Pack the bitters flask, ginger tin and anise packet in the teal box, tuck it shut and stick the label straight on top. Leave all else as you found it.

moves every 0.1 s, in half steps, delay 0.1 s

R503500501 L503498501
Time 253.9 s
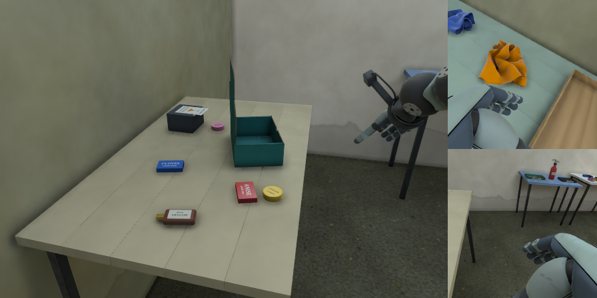C527 R578573414460579545580506560081t513490603i518589604m503590605r489590602e624496372 L467575236467556576574464558080t513510603i518411604m503411605r489410602e558559188

B501498500
B503491502
B507482503
B511473505
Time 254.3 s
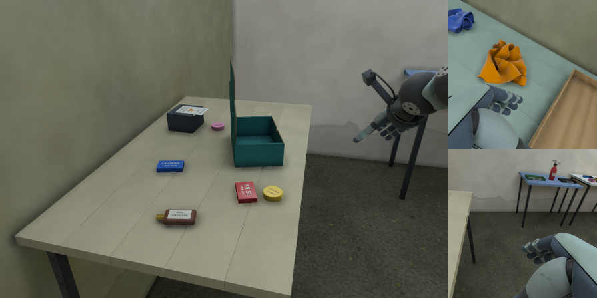C527 R577573416460579546580506560081t513490603i518589604m503590605r489590602e624496373 L468575237467555576573464558080t513510603i518411604m503411605r489410602e558559190

B514465506
B517457508
B519450508
B521445509
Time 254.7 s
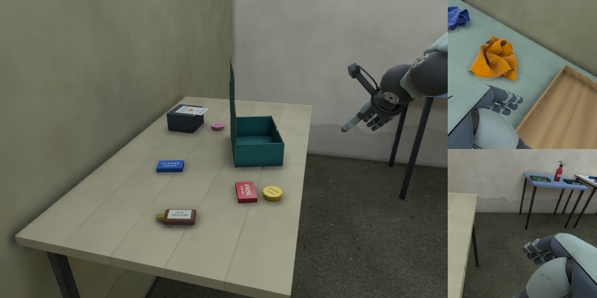C527 R575573433459579545579506562081t513490603i518589604m503590605r489590602e623496389 L469575252465556576572464559080t513510603i518411604m503411605r489410602e560559204

B523441510
B525437512
B526435512
B526433512
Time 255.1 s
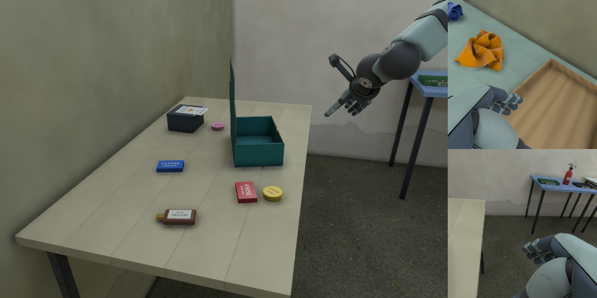C527 R572573458457579543577506564081t513490603i518589604m503590605r489590602e621496414 L472575274463555574570464562080t513510603i518411604m503411605r489410602e564559228

B526434511
B526435511
B525439511
B522443510
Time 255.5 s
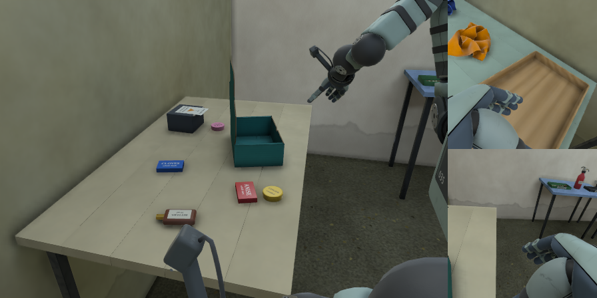C527 R567573486456579542574506566081t513490603i518589604m503590605r489590602e618496444 L473575299460556573568464564080t513510603i518411604m503411605r489410602e567559256

B520448509
B518453508
B516461507
B512469506
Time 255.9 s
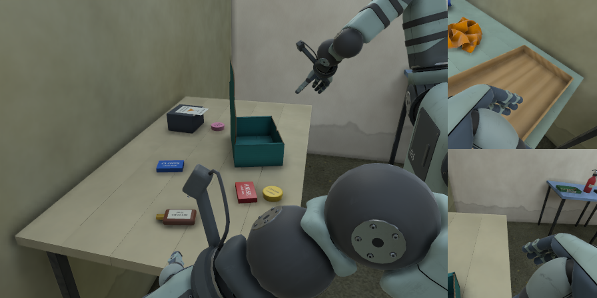C527 R563574507455579541573506568081t513490603i518589604m503590605r489590602e614496467 L474575318459556572567464566080t513510603i518411604m503411605r489410602e569560278

B509477504
B505486503
hold
hold
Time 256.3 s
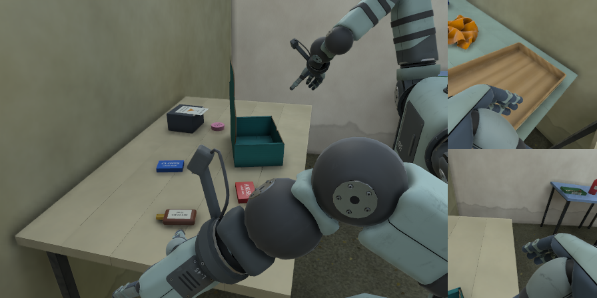C527 R561574516454580540572506569081t513490603i518589604m503590605r489590602e612496479 L474575326458556571566465567080t513510603i518411604m503411605r489410602e569560288

hold
hold
hold
hold
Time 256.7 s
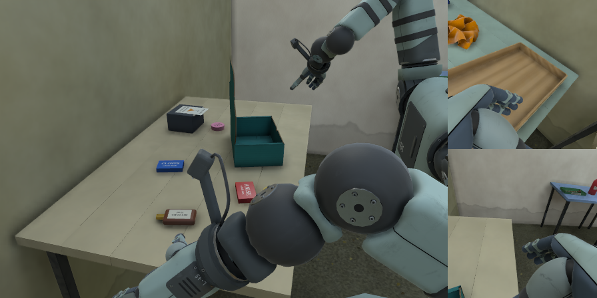C527 R561573515454579540572506569081t513490603i518589604m503590605r489590602e612496478 L474575324458555572566464566080t513510603i518411604m503411605r489410602e569559288

hold
hold
hold
hold
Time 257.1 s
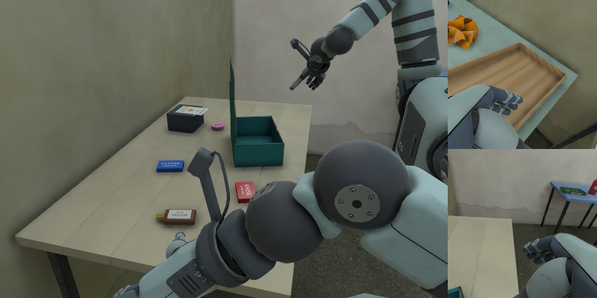C527 R561573515454579540572506569081t513490603i518589604m503590605r489590602e612496479 L474575325458556572566464566080t513510603i518411604m503411605r489410602e569559288

hold
L501500508498504501500t500497501i500503501m500504500r500504500
L500502517494510500500t500496501i500505501m500505500r500505500
L498504529489520500500t500495501m500505500r500505500
L498506538485526500500t500494502i500503501
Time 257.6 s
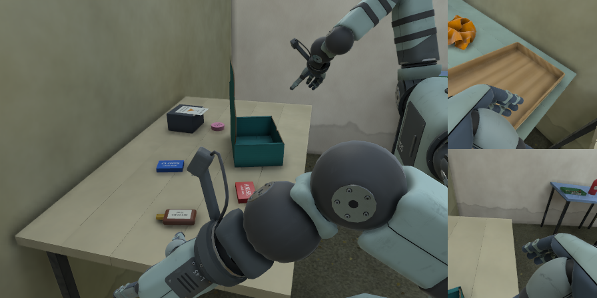C527 R561573515454579540572506569081t513490603i518589604m503590605r489590602e612496479 L474575326460557572568466565080t513508604i518414605m503414605r490413602e569559289

L496508545482532498500t500499500i500501500
L496508549482534498500
L496508549483534500500i500500499
L496510549483534500500
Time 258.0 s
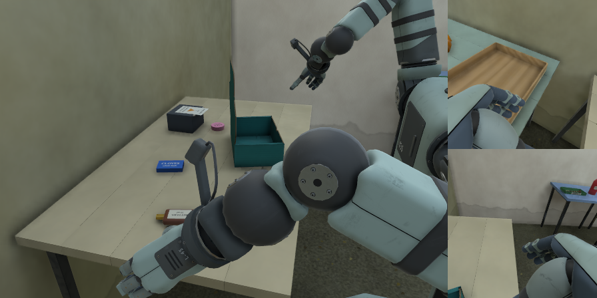C527 R561573515454579540572506569081t513490603i518589604m503590605r489590602e612496479 L473577335476566572581472552075t513504605i518417606m503416605r490416602e565553291

L495510547482534503500i500499500
L497512546482532503500
L497514546483532505500
L496514545483532505500
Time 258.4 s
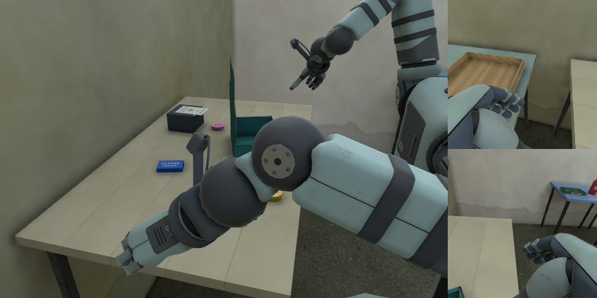C527 R561573515454579540572506569081t513490603i518589604m503590605r489590602e612496479 L472581345493575566592479534076t513505604i518416605m503416605r490416602e560547295

L496514545483534507500
L496514545484534509500
L497516542484534509500
L497516542484532509500
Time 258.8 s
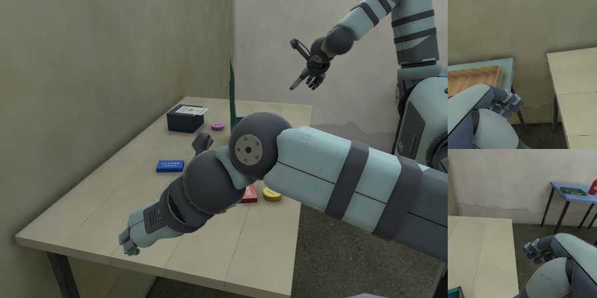C527 R561573515454579540572506569081t513490603i518589604m503590605r489590602e612496478 L471584354504582557598486513076t513505604i518416605m503416605r490416602e555543300

L498516544484532509500
L498518544484534509500
L497516542484534509500
L497516542485532510500
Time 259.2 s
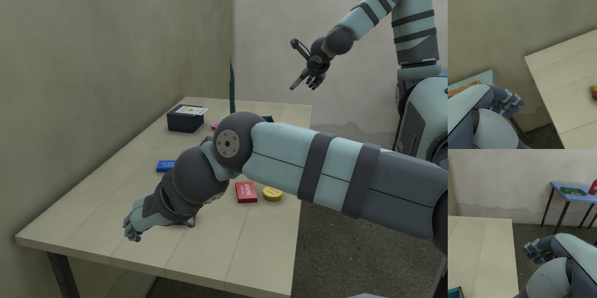C527 R561573515454579540572506569081t513490603i518589604m503590605r489590602e612496478 L470589362511589544599492490076t513505604i518416605m503416605r490416602e550540305

L498516544485532510500
L498518544482532509500
L498516544485534510500
L498518544485534510500
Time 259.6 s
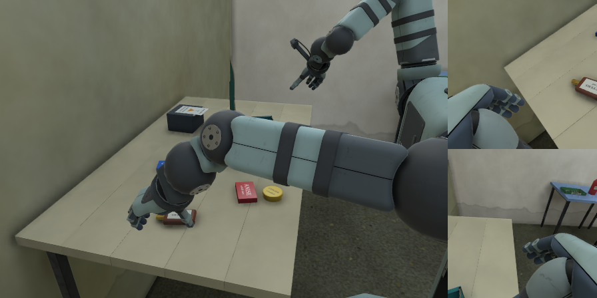C527 R561573515454579540572506569081t513490603i518589604m503590605r489590602e612496478 L469593372514595528593497464076t513505604i518416605m503416605r490416602e544537314

L499518541485532512500
L499518541488532513500
L501518540491532514500
L500520539491534514500
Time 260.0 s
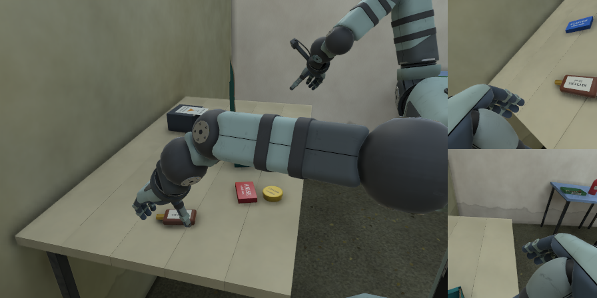C527 R561573515454579540572506569081t513490603i518589604m503590605r489590602e612496478 L469597379512598517584500446076t513505604i518416605m503416605r490416602e541536319

L500518539491534516500e481510523
L500520539492532518500
L500520539492532518500
L502520538492534518500
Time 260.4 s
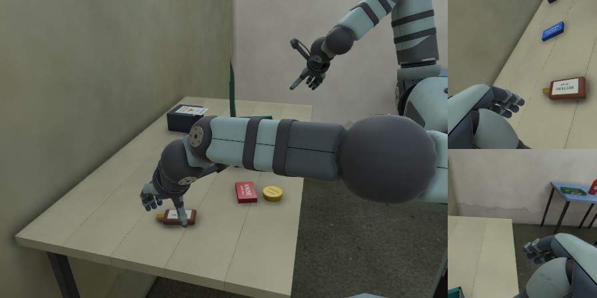C527 R561573515454579540572506569081t513490603i518589604m503590605r489590602e612496478 L468602387503600509568504427076t513505604i518416605m503416605r490416602e537538323

L502520538494534517500
L502520538494532517500
L500520537494532517500
L500520537494532517500
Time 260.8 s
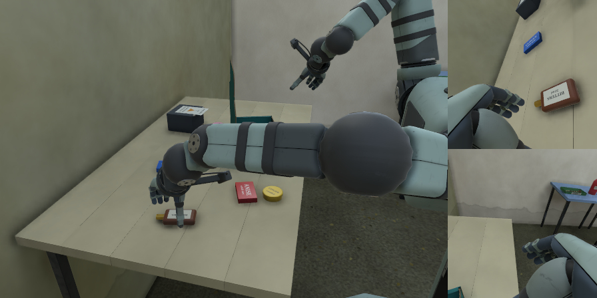C527 R561573515454579540572506569081t513490603i518589604m503590605r489590602e612496479 L467607396490599504545508411076t513505604i518416605m503416605r490416602e534539330

L501520536494534517500
L502520538494534517500
L502520538494532517500
L501520536492532518500
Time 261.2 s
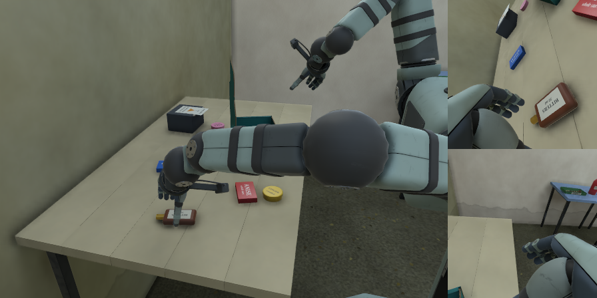C527 R561573515454579540572506569081t513490603i518589604m503590605r489590602e612496479 L467611403480598503523508403076t513505604i518416605m503416605r490416602e531540335

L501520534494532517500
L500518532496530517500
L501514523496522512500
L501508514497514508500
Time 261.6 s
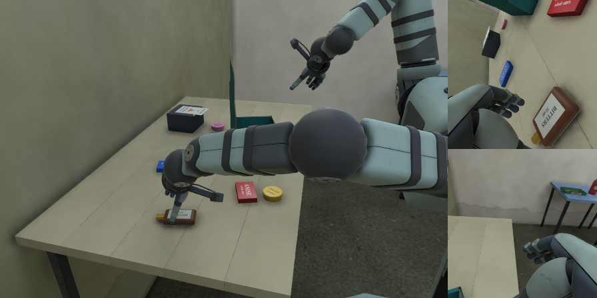C527 R561573515454579540572506569081t513490603i518589604m503590605r489590602e612496479 L466615410469595505500505400076t513505604i518416605m503416605r490416602e529542341

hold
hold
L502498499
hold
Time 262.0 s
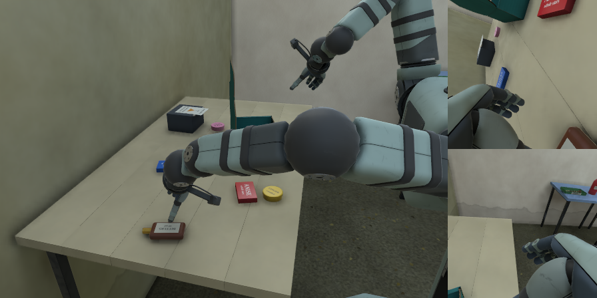C527 R561573515454579540572506569081t513490603i518589604m503590605r489590602e612496478 L466617412466594506493503400076t513505604i518416605m503416605r490416602e528543343

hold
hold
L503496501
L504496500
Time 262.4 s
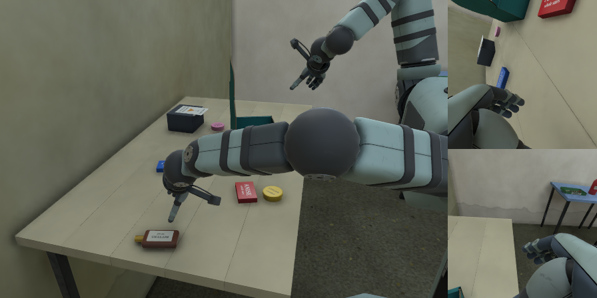C527 R561573515454579540572506569081t513490603i518589604m503590605r489590602e612496478 L466617412466594506493504400076t513505604i518416605m503416605r490416602e528543343

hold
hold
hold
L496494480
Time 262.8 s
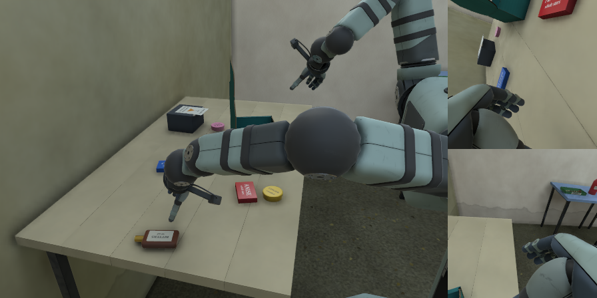C527 R561573515454579540572506569081t513490603i518589604m503590605r489590602e612496478 L466616412466594506493504400076t513505604i518416605m503416605r490416602e528542343

L492490458
L486488437e507506465
L485492429
L484502433500498500500
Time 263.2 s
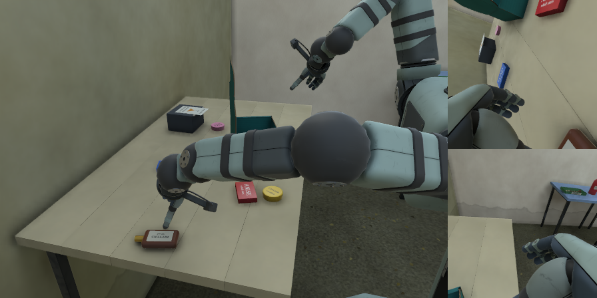C527 R561574515454579540572506569081t513490603i518589604m503590605r489590602e613496478 L464615403466594506493504400076t513505604i518416605m503416605r490416602e529542338

L486510449
L493510473
hold
hold
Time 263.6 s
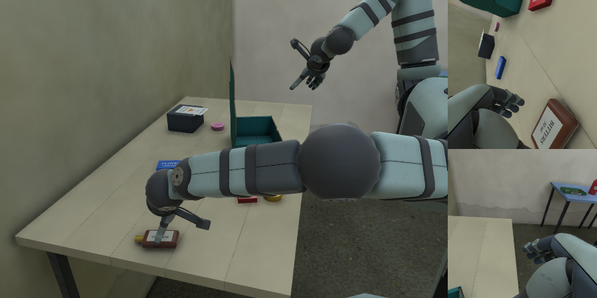C527 R561573515454579540572506569081t513490603i518589604m503590605r489590602e613496478 L461616394466594505494504400076t513505604i518416605m503416605r490416602e530544334

hold
L501508502t500498500i500502500m500502500r500502500
L498518505t500495500i500505500m500505500r500505500
L496528506t500495500m500505500r500505500
L498530505t500495500i500504500m500505500r500505500
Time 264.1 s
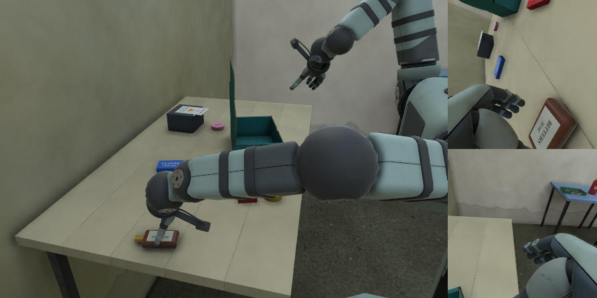C527 R561573515454579540572506569081t513490603i518589604m503590605r489590602e613496478 L461618394466594505494504400072t513503605i518419606m503418605r490418602e530545334

L499526503i500502500m500501500r500504500
L503520501t500495500i500503500m500502500r500503500
L503516501t500499500i500501500r500501500
L502510499t500498500m500501500r500501500
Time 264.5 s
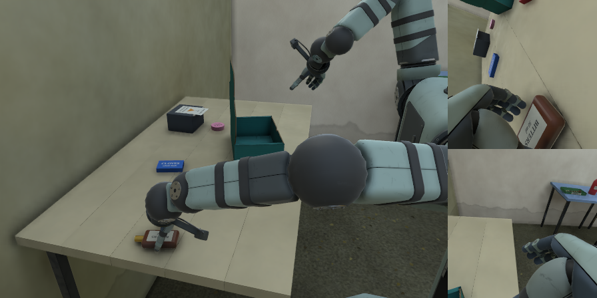C527 R561573515454579540572506569081t513490603i518589604m503590605r489590602e613496478 L460624395466594505494504400062t513498605i518423605m503422605r490424602e528549336

Lt500492500i500504500m500503500
Lt500488500i500506500m500504500r500505500
L502502499t501483499i500509500m500505500r500505500
Lt502483498i500509499m500506499r500506500
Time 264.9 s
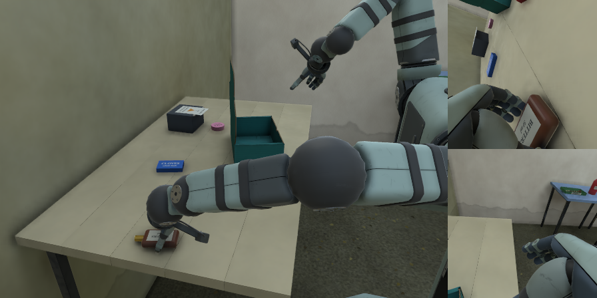C527 R561573515454579540572506569081t513490603i518589604m503590605r489590602e613496478 L460625395466594505494503400051t512491605i517428605m504426605r490427602e528549336

Lt502484497i500510499m500507499r500507500
L503500501i500512499m500507499r500503500
L503492501t502484497
L504478499r500502500
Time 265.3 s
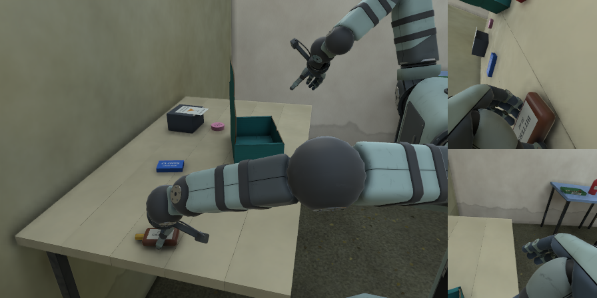C527 R561573515454579540572506569081t513490603i518589604m503590605r489590602e613496478 L460625395466594505494503400044t512487604i517430605m504430605r489430602e528549336

L512456497t501483497
L527440493
L554432485
L579432477e548450436
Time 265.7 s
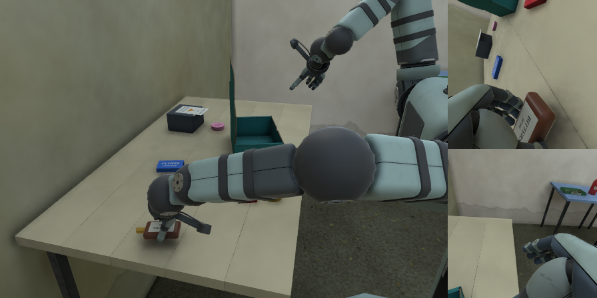C527 R561573515454579540572506569081t513490603i518589604m503590605r489590602e613496478 L462618394466594505494503400044t513487604i518431605m504430605r489430602e531544333

L584438477e550460435
L571450483500502500500t499484497m500505500
L539472491
L514490497
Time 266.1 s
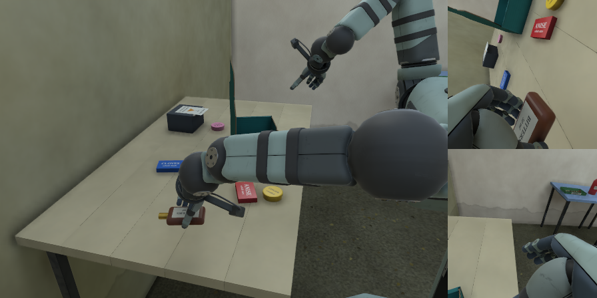C527 R561573515454579540572506569081t513490603i518589604m503590605r489590602e612496479 L478605390465594506494504400044t513487604i518431605m504430605r489430602e541535320

hold
hold
L503498501
B499495502
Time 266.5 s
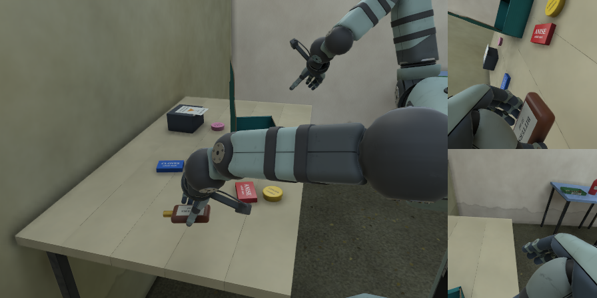C527 R561574515454579540572506569081t513490603i518589604m503590605r489590602e612496479 L479604389466594505494504400044t512487604i518431605m503430605r489430602e542534319

B499487505
B498477509
B497468513
B495459517
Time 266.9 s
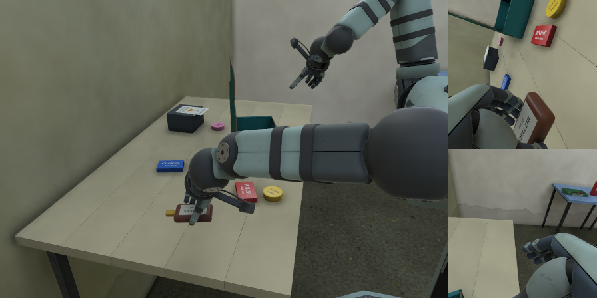C527 R561573518454579540571506570081t513490603i518589604m503590605r489590602e613496483 L481605391466594505495504400044t512487604i518431605m503430605r489430602e545534323

B495451520
B495445522
B494440524
B494435526
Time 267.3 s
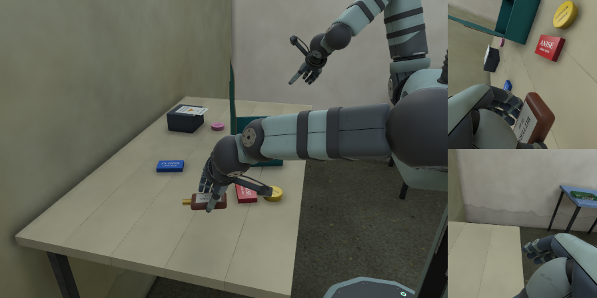C527 R562573533452579537567506574081t513490603i518589604m503590605r489590602e616496500 L489604402465594503501504400044t512487604i518431605m503430605r489430602e557534336

B494431528
B494429529
B493428529
B494430528
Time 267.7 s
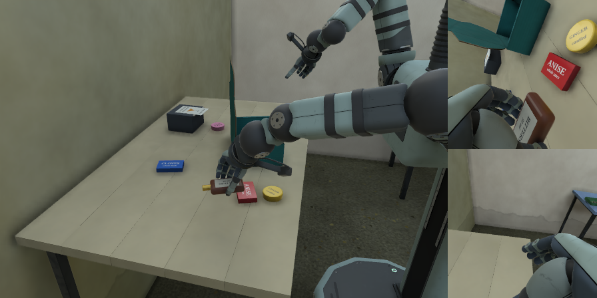C527 R562573554449579533561506579081t513490603i518589604m503590605r489590602e618496526 L500604418465594500509504400044t512487604i518431605m503430605r489430602e572534358

B494432527
B494435526
B494439525
B495446522
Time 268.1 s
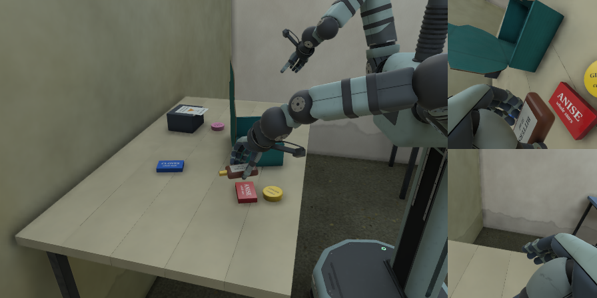C527 R560574576446579529554506584081t513490603i518589604m503590605r489590602e618496552 L509605435465594497517503401044t512487604i518431605m503430605r489430602e586534381

B496453519
B496460516
B497468513
B498477509
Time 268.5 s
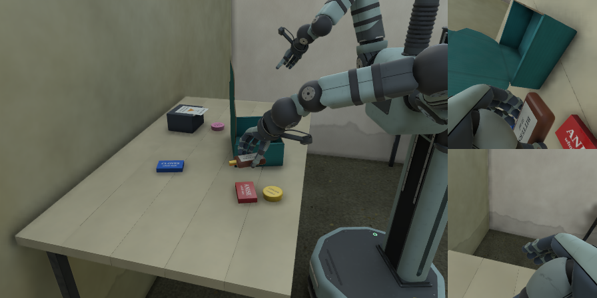C527 R557574592445579525549507587081t513490603i518589604m503590605r489590602e617496570 L515604447466594495522503403044t512487604i518431605m503430605r489430602e595534398

B499487505
hold
hold
hold
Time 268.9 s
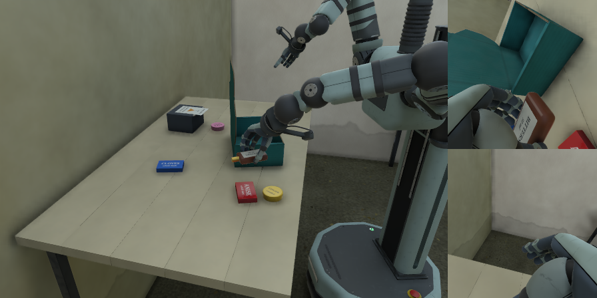C527 R556574596444580524547507588081t513490603i518589604m503590605r489590602e616496576 L516604452466594495524503403044t512487604i518431605m503430605r489430602e597534403

hold
hold
L511494517499496498500
L523490530500492496500
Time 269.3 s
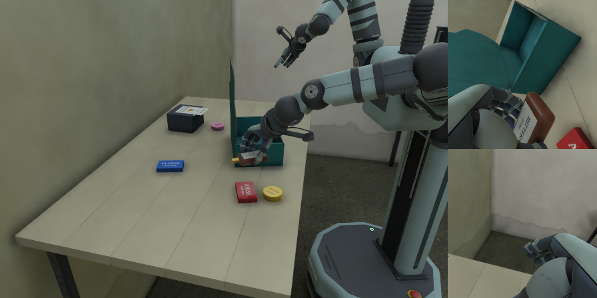C527 R556573595444579524548506588081t513490603i518589604m503590605r489590602e616496576 L516604451466594495524504403044t512487604i518431605m503430605r489430602e597534403

L539482554503488492500
L549476573504484490500
L545472592503482490500
L532474601503484490500
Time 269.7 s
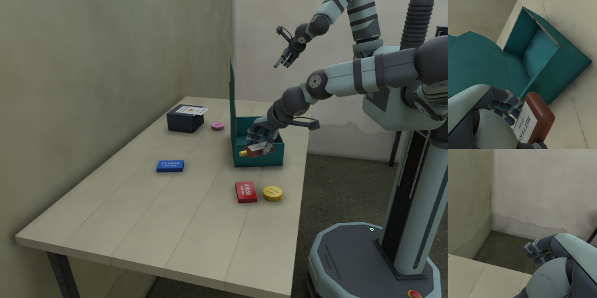C527 R556573595444579524548506588081t513490603i518589604m503590605r489590602e616496576 L523602461471596494532504405044t512487604i518431605m503430605r489430602e599530404

L517482607503488492500
L506494607503490492500e452484564
L502512592502492495500
L502526570503494497500
